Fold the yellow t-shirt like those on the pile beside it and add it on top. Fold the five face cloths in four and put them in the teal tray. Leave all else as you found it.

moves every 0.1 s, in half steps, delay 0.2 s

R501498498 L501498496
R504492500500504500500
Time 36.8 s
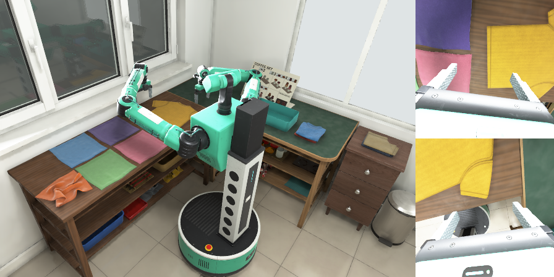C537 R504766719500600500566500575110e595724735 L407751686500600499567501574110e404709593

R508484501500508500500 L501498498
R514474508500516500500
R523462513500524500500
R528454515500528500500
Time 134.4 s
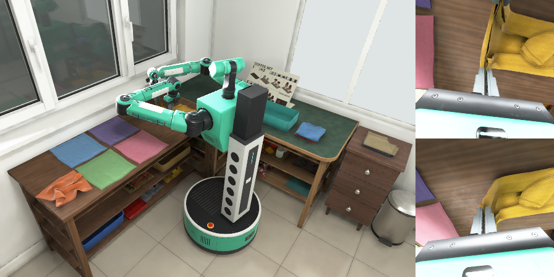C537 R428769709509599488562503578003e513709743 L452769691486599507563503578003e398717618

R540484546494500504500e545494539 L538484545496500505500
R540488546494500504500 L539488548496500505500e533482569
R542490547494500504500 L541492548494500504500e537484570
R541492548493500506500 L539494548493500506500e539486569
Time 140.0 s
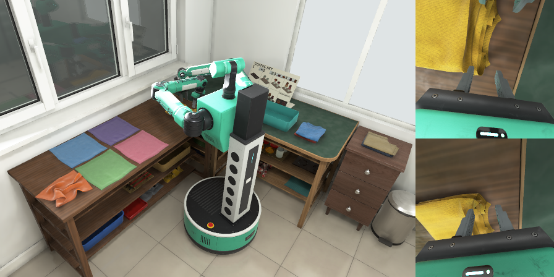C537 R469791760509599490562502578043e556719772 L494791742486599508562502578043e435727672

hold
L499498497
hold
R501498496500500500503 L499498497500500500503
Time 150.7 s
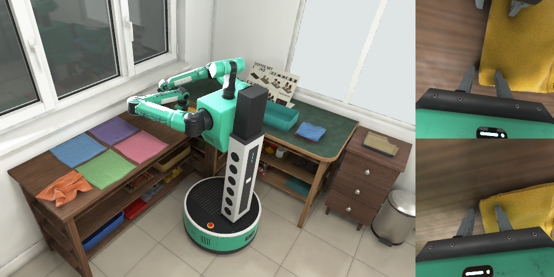C537 R444800729516599498562492578041e523723756 L467800712493598516562492578040e405735638

hold
R501500498 L502502501
R501504498
L501504498
R502504501
R503506499 L501502498
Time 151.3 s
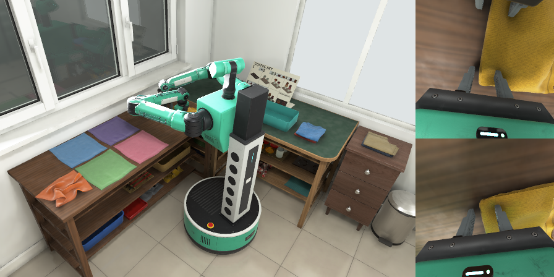C537 R444801728516599498562492578041e523724756 L467800713493598516562492578040e405735638

R503506499 L503502499
L503504499
R502504501500500500494 L502504501500500500495
R504504501 L502504501
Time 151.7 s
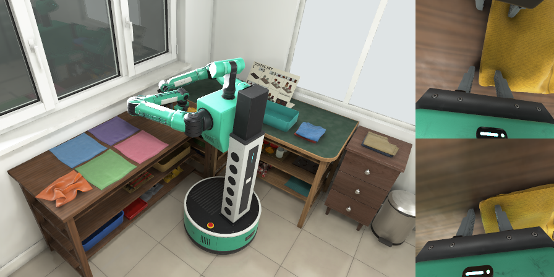C537 R444801729516599498562492578041e523724756 L467801713493598516562491578040e405735638

R504504501500500500495 L504504501500500500495
R505504504 L503504503
R506504502500500500495 L503504503497500501495
R507504505 L505504504
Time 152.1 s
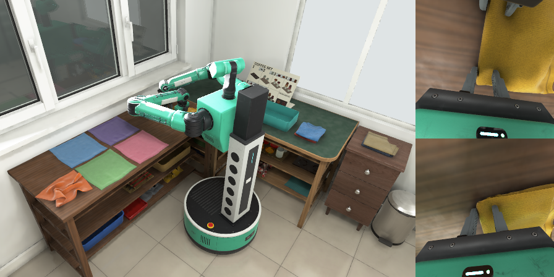C537 R445801729516599499562491578030e523724756 L468801713493598517562491578030e406736639

R505506504497500501495 L505506504500500500495
R507504505 L505504504500500500500
R507506505500500500494 L505504504499500502494
R507506505 L507506505
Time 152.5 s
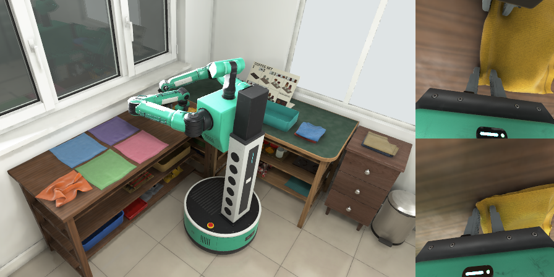C537 R445801730516599498562492578021e524724757 L468801714493598517562491578021e406736640

R507506505500500500494 L507506503500500500494
R507504505 L505504504
R507506505500500500496 L507504505498500499496
R507506505 L507504505
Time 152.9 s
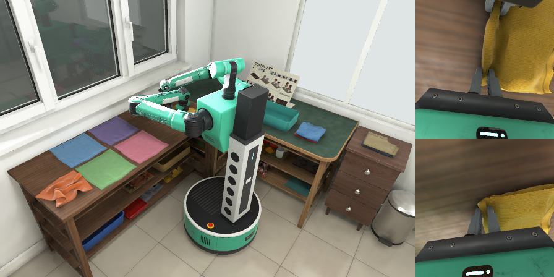C537 R446801731515599499562491578012e525724757 L469801715493598517562491578012e407736641

R509506506498500499495 L507504505
R509504506498500499495
R507506505 L506506502
L506504502
